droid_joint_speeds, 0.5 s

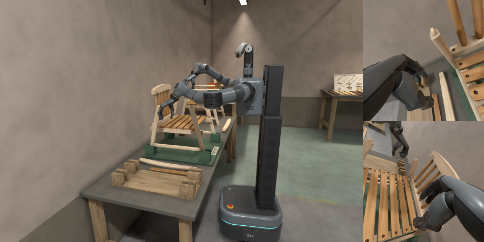R joints 28 80 2 127 99 -74 6, 501 -222 460, 7 9 -99, 70 70 11, 45, tips 16 16 124, 26 78 125, 6 77 124, -15 78 121. L joints 63 72 -61 123 52 -78 77, 589 181 331, 0 0 -100, -99 -15 0, 46, tips 16 -16 124, 26 -78 125, 6 -77 124, -15 -78 121. Torso joints 590. Base. Camera 192 1555 703, 20 -94 -27, -98 -20 -4

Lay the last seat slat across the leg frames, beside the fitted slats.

[0.02, 0.00, -0.02, 0.00, -0.01, 0.00, 0.01, 0.53, 0.000, 0.000, 0.000, 0.000, 0.000, 0.000, 0.000, 0.000, 0.000, 0.000, 0.000, 0.000, -0.01, 0.01, 0.01, 0.00, 0.00, 0.01, -0.01, 0.52, 0.000, 0.000, 0.000, 0.000, 0.000, 0.000, 0.000, 0.000, 0.000, 0.000, 0.000, 0.000, 0.000, 0.000, 0.000, 0.107]
